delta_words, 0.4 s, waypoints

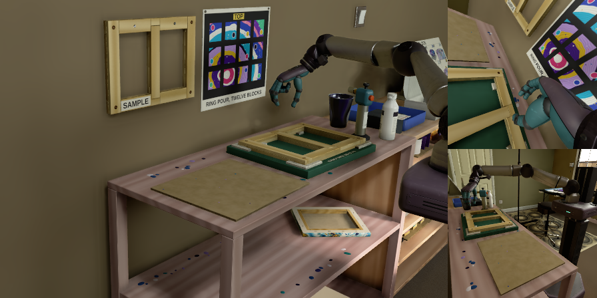R 226 426 1857, -7 100 0, -100 -7 -3, 42, tips 15 19 125, 23 76 125, 6 76 125, -10 40 66, -21 39 60. Base. Camera 584, 1 31 95, 100 -3 0

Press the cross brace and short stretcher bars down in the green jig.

done
